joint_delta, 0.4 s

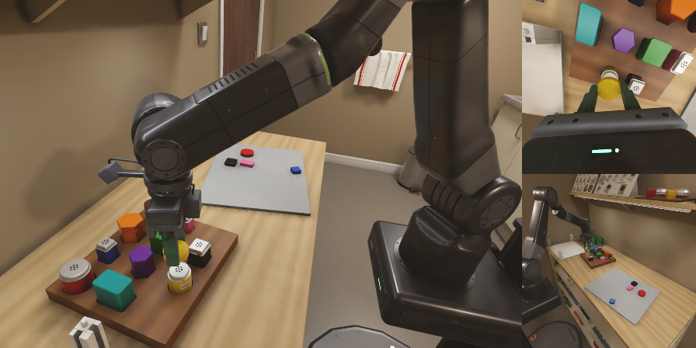R joints -28 43 76 0 61 13, 574 200 127, 0 0 -100, 26 -97 0, 42. Torso joints 499. Camera 384 537 497, 13 -86 -50, -98 -20 8

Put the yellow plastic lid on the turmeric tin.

R501504504501491499489
